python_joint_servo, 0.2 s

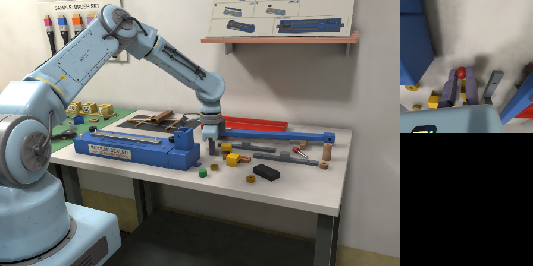R joints -11 63 -38 83 30 58 14, 651 -109 14, 0 0 -100, 95 31 0, 16. Torso joints 527. Base. Camera -286 -529 454, 84 41 -35, 42 -90 -5
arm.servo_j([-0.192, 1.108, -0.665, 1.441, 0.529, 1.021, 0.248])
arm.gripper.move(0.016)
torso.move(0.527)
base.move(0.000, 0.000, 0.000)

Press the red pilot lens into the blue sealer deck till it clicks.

arm.servo_j([-0.194, 1.099, -0.669, 1.444, 0.522, 1.028, 0.249])
arm.gripper.move(0.009)
